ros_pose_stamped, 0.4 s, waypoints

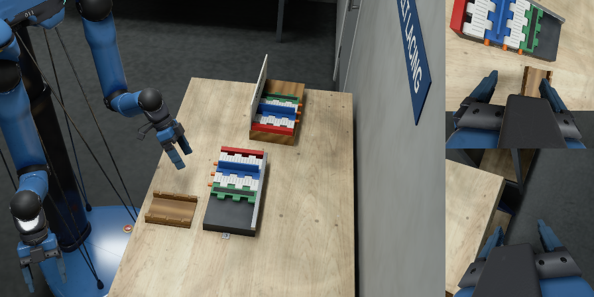R 376 -512 965, 35 -35 -87, -71 -71 0, 73. L 484 44 985, 54 -8 -84, 26 -93 26, 90. Base. Camera 1130 -978 2150, -32 66 -68, 90 44 -1
right_pose: {position: {x: 0.3761, y: -0.5122, z: 0.9648}, orientation: {x: 0.893, y: -0.369, z: 0.239, w: 0.098}}
right_gripper: {position: 0.0732}
left_pose: {position: {x: 0.4835, y: 0.0438, z: 0.9853}, orientation: {x: 0.945, y: 0.165, z: 0.268, w: 0.091}}
left_gripper: {position: 0.0902}
base: {forward: 0.0000, left: 0.0000, turn_left: 0.000}

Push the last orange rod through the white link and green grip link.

finished: true
